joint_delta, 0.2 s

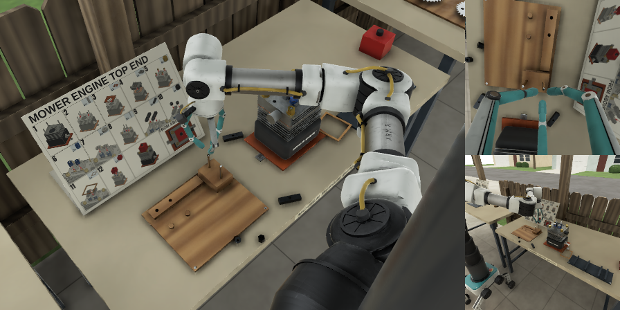R joints 58 68 -62 107 78 -91 66, 525 -421 134, 0 1 -100, 87 -50 0, 20, tips 0 -16 199, 14 8 199, -14 8 199. Torso joints 400. Base. Camera 8 103 1024, 40 -48 -79, -77 -64 0

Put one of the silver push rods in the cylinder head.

R491495495493491512498501t500500500i500500500m500500500 B500500500
